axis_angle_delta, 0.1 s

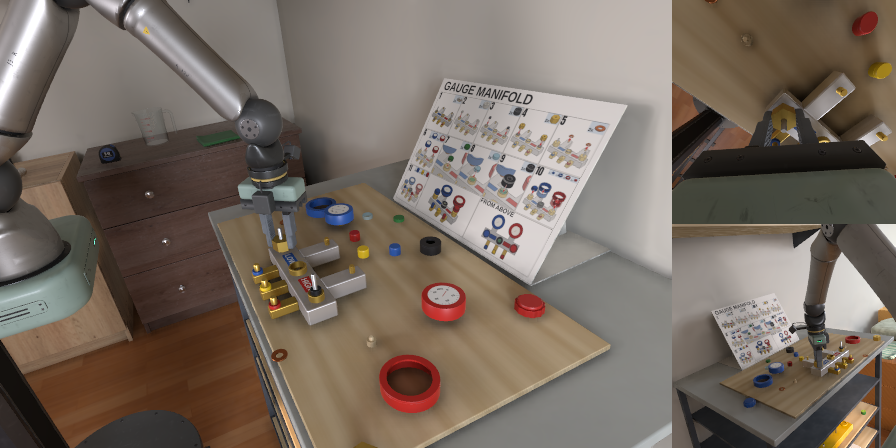R 496 -184 59, 0 0 -100, 73 -68 0, 31. Camera 349 -864 439, 32 83 -46, 91 -41 -11

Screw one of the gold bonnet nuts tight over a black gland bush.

position: -0.1 -0.1 0.0; rotation: 0.00 0.00 -1.00 26.5; gripper: 2.1
